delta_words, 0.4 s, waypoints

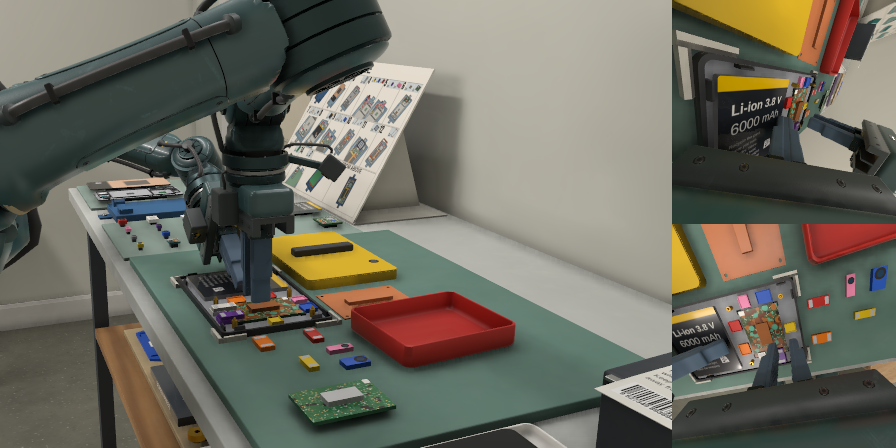R -83 285 819, 0 100 0, 42 0 -91, 17. L -110 305 910, 37 54 -76, 21 -84 -50, 0. Base. Camera 341, 0 25 97, 100 -2 0

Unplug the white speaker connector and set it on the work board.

R left 28 down 6 away 32 tipaway 0 L left 4 down 22 near 1 tipaway 2 cw 1 tipleft 2 B500500500
